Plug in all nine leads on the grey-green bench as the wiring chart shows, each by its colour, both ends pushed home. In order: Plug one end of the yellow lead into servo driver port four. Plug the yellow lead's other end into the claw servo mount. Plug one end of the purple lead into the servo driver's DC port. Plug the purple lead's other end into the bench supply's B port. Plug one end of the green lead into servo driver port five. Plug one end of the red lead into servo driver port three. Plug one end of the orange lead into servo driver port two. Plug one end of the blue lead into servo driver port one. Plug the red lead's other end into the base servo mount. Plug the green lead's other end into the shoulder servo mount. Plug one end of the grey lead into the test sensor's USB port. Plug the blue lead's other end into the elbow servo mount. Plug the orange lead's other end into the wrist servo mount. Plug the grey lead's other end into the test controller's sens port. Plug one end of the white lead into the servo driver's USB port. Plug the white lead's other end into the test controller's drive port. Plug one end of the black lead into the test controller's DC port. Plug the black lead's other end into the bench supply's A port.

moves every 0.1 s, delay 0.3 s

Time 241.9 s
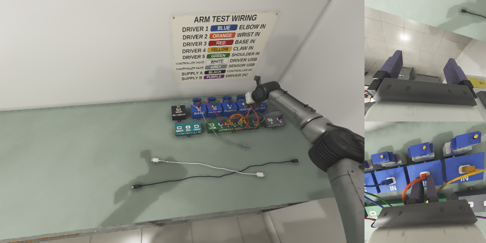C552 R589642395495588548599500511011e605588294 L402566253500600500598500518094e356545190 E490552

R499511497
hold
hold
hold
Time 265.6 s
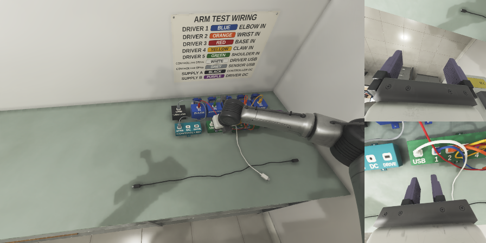C552 R544638349502596527598493521027e610575293 L402566252500600500598500518094e356546191 E490552

R526498469471488485500e492495505
R527499469471488485500
R527500469470489485500e490496506
R527501469470489485500e487489507 Le500500500
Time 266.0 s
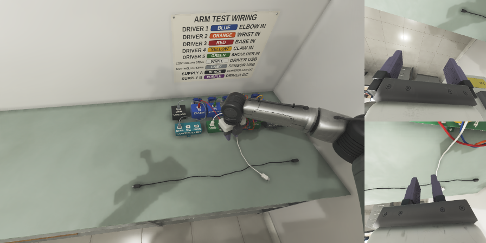C552 R554636336521597490590485540027e609572294 L402566252500600500598500518094e356546191 E490552

R527501471471489486500e485488508 Le500500500
R527502473472489486500e488497506
R526505473475490487500e489500505 Le500500500
R525508474479492489500e492502504
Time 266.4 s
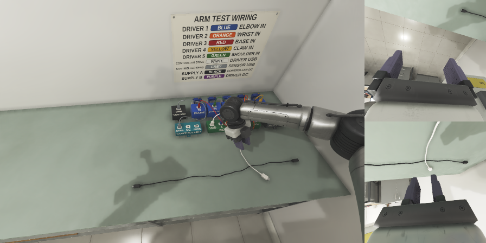C552 R565636323544580458579488560027e605569296 L402565252500600500598500518094e356545191 E490552

R522513478487495493500e500504500
R518516483494497496500
R512515489498499499500
R506511494
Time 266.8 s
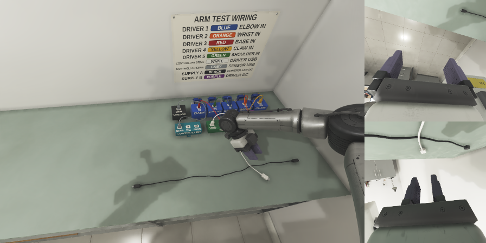C552 R576638312563552442569498573027e602568298 L402566252500600500598500518094e356545191 E490552

R503506498
R501503499
hold
hold
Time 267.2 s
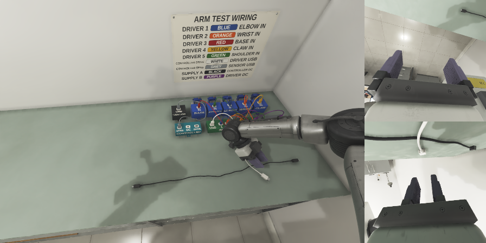C552 R582643307566547441567500574027e604571297 L402566252500600500598500518094e356545191 E490552

hold
R506500495
R512502489500499500500
R519510483
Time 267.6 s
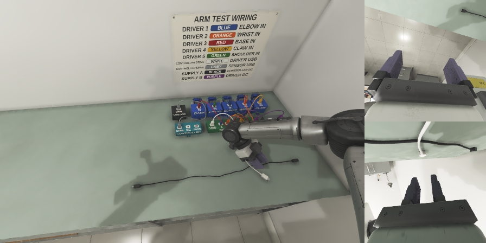C552 R582644307566547441567500574027e604572296 L402566252500600500598500518094e356546191 E490552

R520518481500498500500
R514524487
R505526494
R500521500
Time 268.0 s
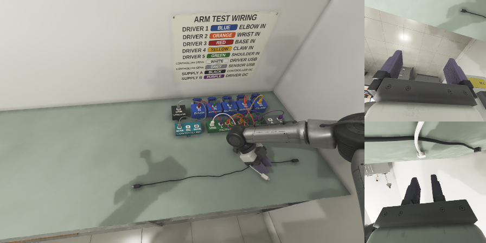C552 R587647302566547442566500575027e608572294 L402566252500600500598500518094e356546190 E490552

R499513501
R500506501
R500503500
hold
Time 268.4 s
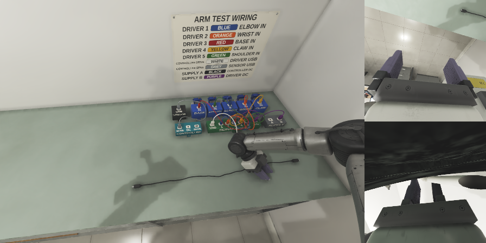C552 R590656299567547442565500576027e609577293 L402566252500600500598500518094e356546191 E490552

hold
R500500500500500500473
hold
hold
hold
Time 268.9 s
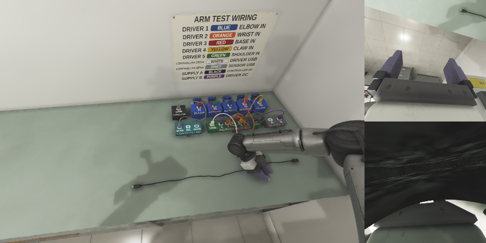C552 R590657299567547443565500576027e608579294 L402566252500600500598500518094e356545191 E490552

hold
hold
hold
hold
R499493500
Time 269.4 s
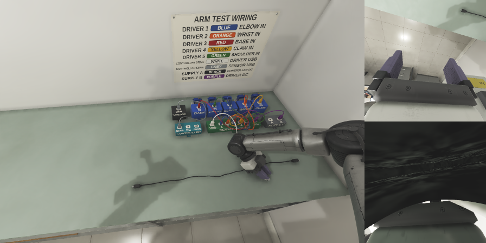C552 R590657299567547442565500576016e608579294 L402566252500600500598500518094e356546191 E490552

R499484501
R495472504501501500500e504481499
R490466508503502501500e502477500
R477466517511504505500
R466472525519508510500
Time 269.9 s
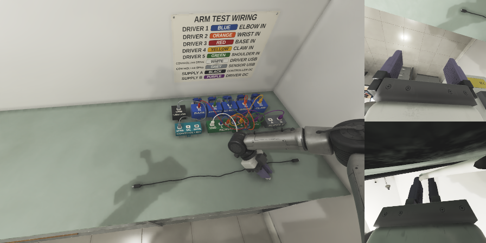C552 R589653300567547443565500576016e609577293 L402566252500600500598500518094e356546191 E490552

R460480530524510513500
R460487531526511514500
R459491531527511514500
R458493531528511515500e497491501
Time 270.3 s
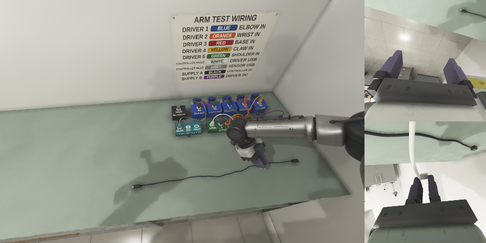C552 R579641307557564448571493570016e610568293 L402566252500600500598500518094e356546190 E490552

R458494532528511515500e495491502
R458495534528511515500
R458495534527511515500
R458496534527511515500
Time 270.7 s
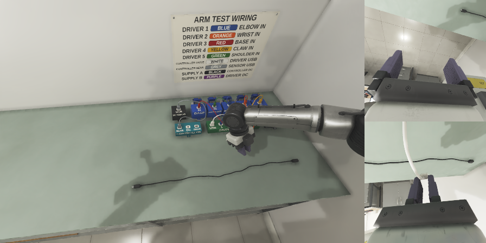C552 R562636320535589471583484553016e609563293 L402566252500600500598500518094e356545190 E490552

R458497535528512515500
R459498535528511515500e489502506
R459498535528511514500e487503507
R459499535526510514500e482506509
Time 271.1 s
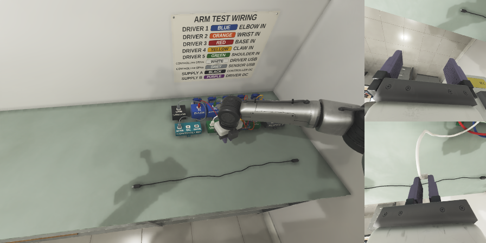C552 R545634334514599503593486533016e607562295 L402566252500600500598500518094e356545191 E490552

R461504535521508511500
R465509533514505507500
R474514527508503504500
R483518520
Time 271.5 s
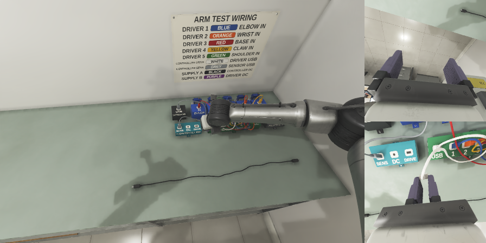C552 R526633350497591541599498513016e598564299 L402565252500600500598500518094e356545191 E490552

R493517512501500500500
R498513506
R500507503
R500504501
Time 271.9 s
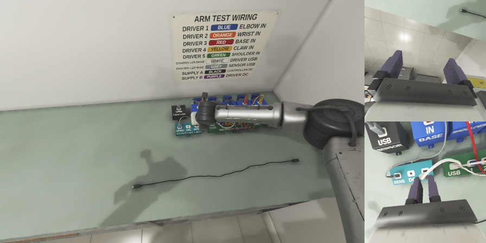C552 R518638358495588547599500510016e590569302 L402565252500600500598500518094e356545191 E490552

hold
hold
hold
R500505500
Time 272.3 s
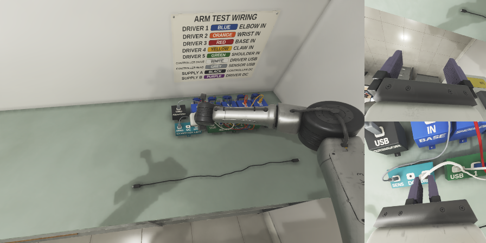C552 R518641360495588547599500511016e588571303 L402565252500600500598500518094e356545191 E490552

R500510500
R500512499
R500511499e497504501
R500510500e496501501
R500508500e499504500
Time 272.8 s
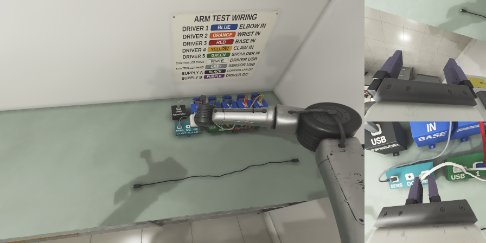C552 R518644360495588547599500511016e588572303 L402565252500600500598500518094e356545191 E490552

R500507500e499504500
R500509500
R500505500
hold
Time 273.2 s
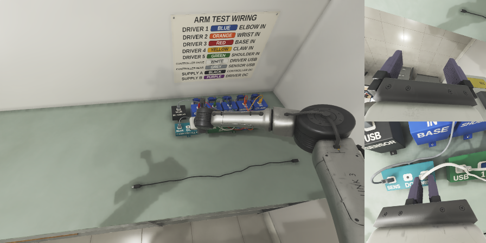C552 R518648359495588547599500511016e587574303 L402565252500600500598500518094e356545190 E490552

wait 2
R501504500
R501505499
R501506499
R501508499
R501509499
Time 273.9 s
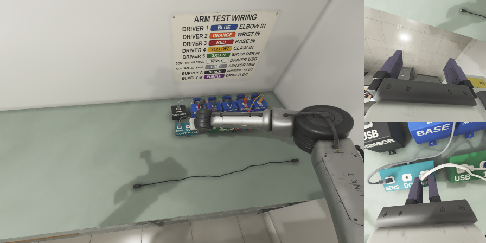C552 R518648359495588547599500511016e587575303 L402565252500600500598500518094e356545191 E490552

R501510498
R501510498
hold
hold
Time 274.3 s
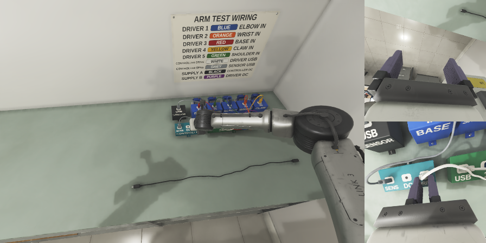C552 R518649359495588548599500511016e587575303 L402565252500600500598500518094e356545190 E490552

R500503498
R500501498498500499511
R500500498
R500500498499500500500
hold
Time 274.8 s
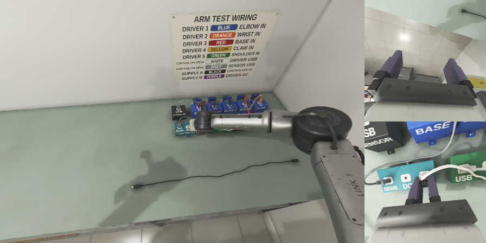C552 R518650359495588548599500511016e587576303 L402565253500600500598500518094e356545190 E490552

hold
hold
R501499500
R501494496
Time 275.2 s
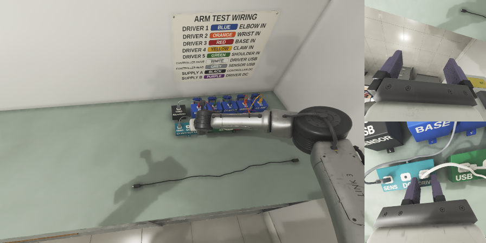C552 R518650359495588547599500511027e587576303 L402565252500600500598500518094e356545191 E490552

R500487492
R497478483499501501500
R493473475496503503497e509483498
R486477467489509508500e506487499
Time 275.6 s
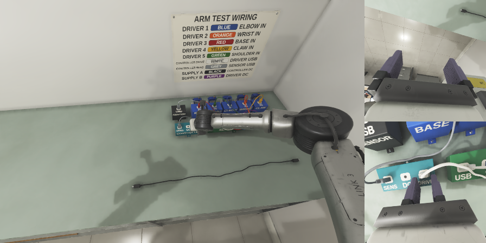C552 R518649358495588547599500511027e587575303 L402565252500600500598500518094e356545191 E490552

R480485463482515513500e502496500
R476493463478519516500e500506500
R475498465478519517500e500509500
R475501466478519517500
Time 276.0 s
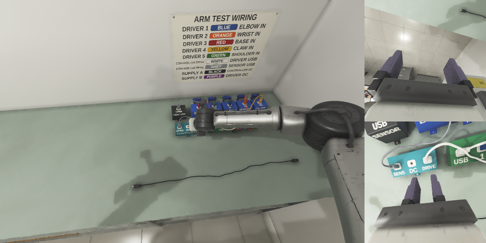C552 R516640349493591541600506505024e591570302 L402566252500600500598500518094e356545191 E490552

R475502467478519517500
R474502467478519517500
R474502468478519517500
R474502469478519518500
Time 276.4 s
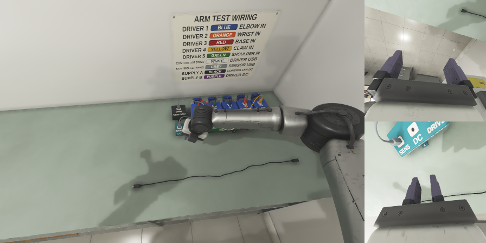C552 R506638334479596517593525474024e591573302 L402565252500600500598500518094e356545191 E490552

R474502470478519518500
R474503470478518517500e503523495
R473503471478518517500e501523495
R472504471479519517500
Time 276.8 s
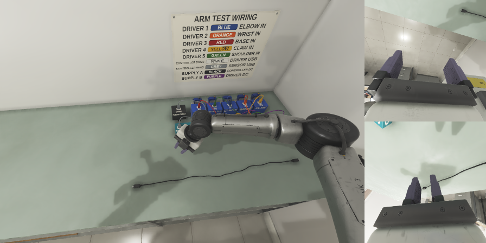C552 R495638321457590496574532441024e592581301 L402565252500600500598500518094e356545191 E490552

R473504472479519517500
R474504472479518517500
R474506474479518516500
R472509474482515514500
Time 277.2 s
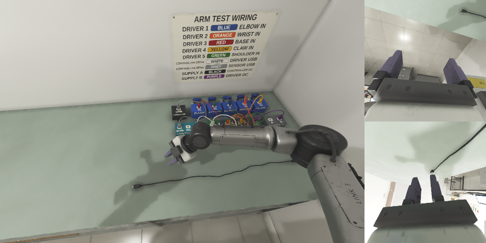C552 R483640307432571484544523413024e593594298 L402565252500600500598500518094e356545190 E490552

R471513474487512511500
R473516478493507507500
R479517485e482516498
R486514493
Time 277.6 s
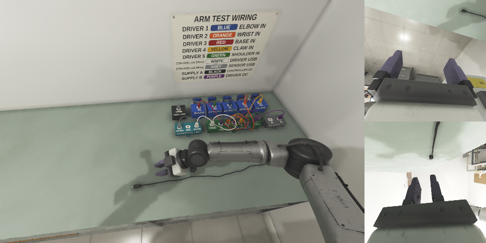C552 R473642298417553485521505402024e592604295 L402565252500600500598500518094e356545191 E490552

R493510498
R497506500
R499503499
hold
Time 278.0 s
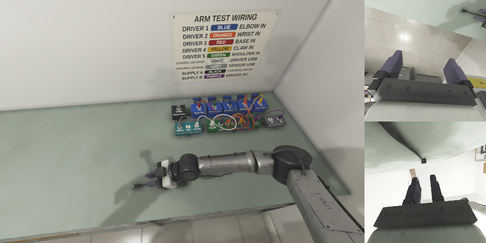C552 R464649291413547487515500401024e585611294 L402565252500600500598500518094e356545191 E490552

R500501500
hold
hold
R494500499
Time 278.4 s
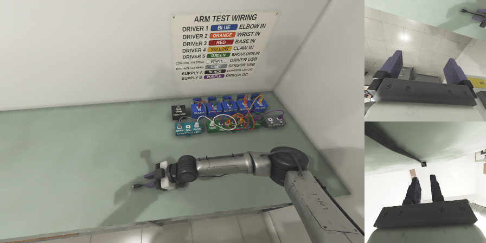C552 R463650291413547487515501401024e584612293 L402566252500600500598500518094e356545191 E490552

R488501499
R479504498499499500500
R475507497e476517496
R476511497e478520493
R483513497
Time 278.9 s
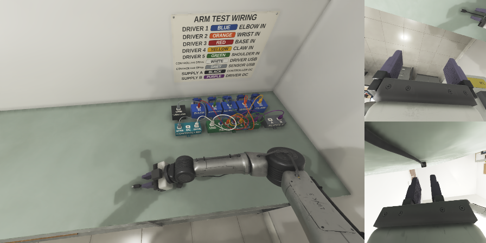C552 R460651291413547487515500401024e581613293 L402566252500600500598500518094e356545191 E490552

R491510498
R497508500
R499505501
hold
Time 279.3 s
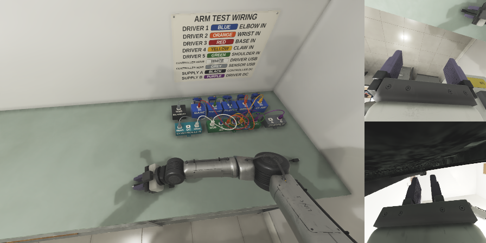C552 R451655289413547486516500401024e573619292 L402565252500600500598500518094e356545191 E490552

hold
R500500500500500500476
hold
hold
hold
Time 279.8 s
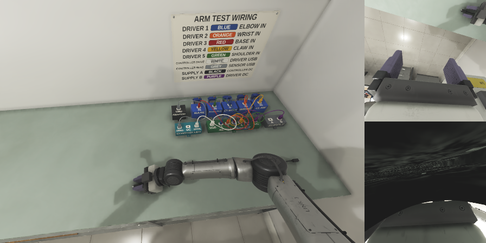C552 R451657289413547486516500401024e571620291 L402565252500600500598500518094e356545191 E490552

hold
hold
hold
hold
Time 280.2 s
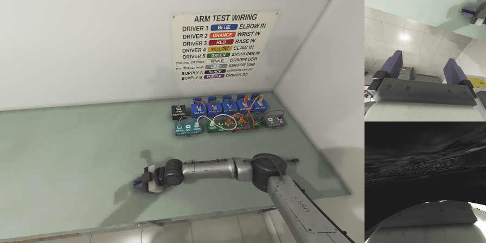C552 R451657289413547486516500401012e571620291 L402565252500600500598500518094e356545191 E490552

R500493500
R501484501
R504471505501499499500
R510464511504497497500e508472514
R518465519511491492500e509458520
R525473527517485487500
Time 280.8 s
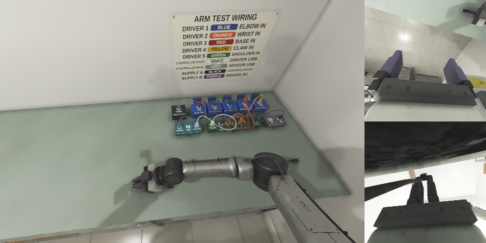C552 R451653290413547486516500401012e572620292 L402565252500600500598500518094e356545191 E490552

R528482529520481484500
R528488529521480483500
R528492529522481483500
R528493531522481483500
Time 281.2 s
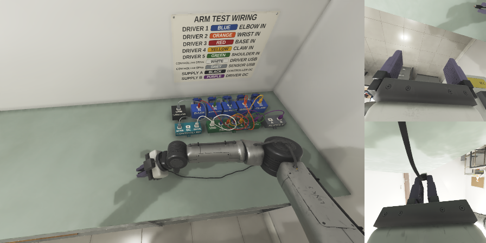C552 R459640298422560483531514406012e575605298 L402566252500600500598500518094e356545190 E490552

R529494532522481482500
R529495532522481482500
R528496532522481483500e497468505
R528496533522481483500
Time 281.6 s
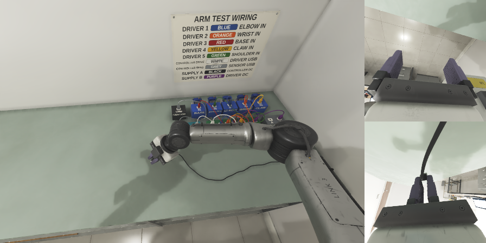C552 R471636311443581487560530426012e577590303 L402565252500600500598500518094e356545191 E490552

R529496534522481483500
R529496534522481483500
R528497534522481483500
R527497534522482483500
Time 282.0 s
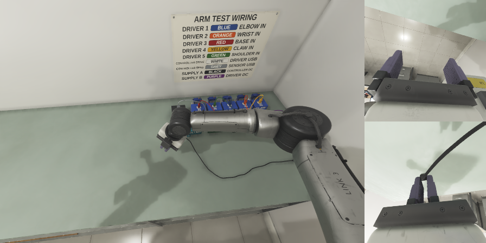C552 R482635324467594502584531456012e576578305 L402565252500600500598500518094e356545191 E490552

R527498535522482483500e503482499
R527499535521482484500e503483499
R527502537518485486500
R526506537513489490500
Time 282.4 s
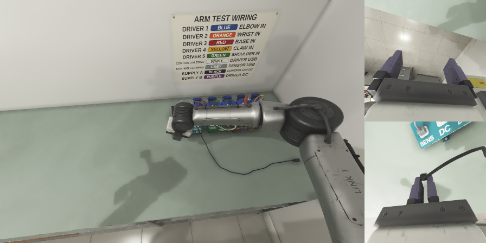C552 R494633338486595526598518488012e577570305 L402565252500600500598500518094e356545190 E490552

R520514531507494495500
R513517523
R506517513
R501512507
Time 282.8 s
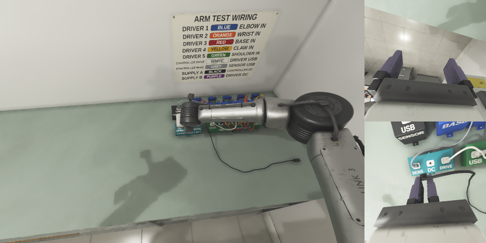C552 R505635353495589545599501510012e579566305 L402565252500600500598500518094e356545191 E490552

R499506503
R499503501
hold
hold
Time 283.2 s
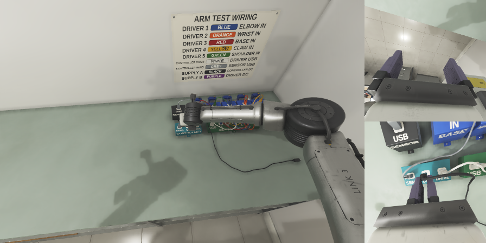C552 R507641358495589546599500511012e579570305 L402565252500600500598500518094e356545191 E490552

hold
R500504500
R501509500
R500512499501500499500
R500512499
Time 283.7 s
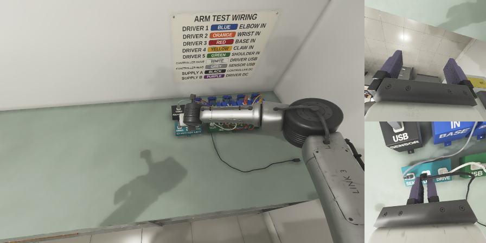C552 R506641359495589546599500511012e578571305 L402565252500600500598500518094e356545191 E490552

R500510500
R500508500e498501500
R500507500
R500507500
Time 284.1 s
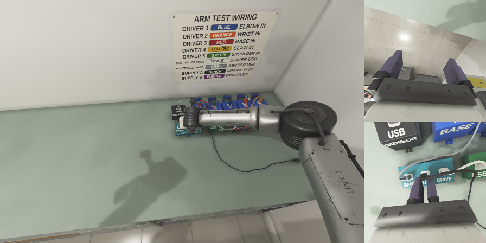C552 R507646358495588547599499511012e577573305 L402565252500600500598500518094e356545191 E490552

R500506500
hold
R500504500
hold
